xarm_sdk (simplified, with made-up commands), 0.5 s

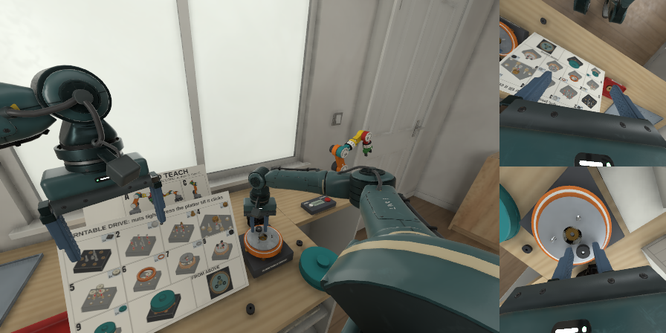R 465 -444 93, 0 0 -100, 64 77 0, 36. L 412 -65 356, 0 0 -100, 0 100 0, 110. Base. Camera 98 -62 575, 68 -62 -40, -67 -74 0
right.set_servo_cartesian([464.8, -443.8, 93.0, -179.9, -0.2, 139.9])
right.set_gripper_position(278)
left.set_servo_cartesian([411.9, -64.7, 355.8, -180.0, 0.0, -179.9])
left.set_gripper_position(850)
base.move(0.0, 0.0, 0.0)

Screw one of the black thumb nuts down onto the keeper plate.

right.set_servo_cartesian([464.7, -443.4, 93.5, -180.1, -0.1, 207.9])
left.set_servo_cartesian([411.8, -64.7, 355.9, -180.0, 0.0, -179.9])
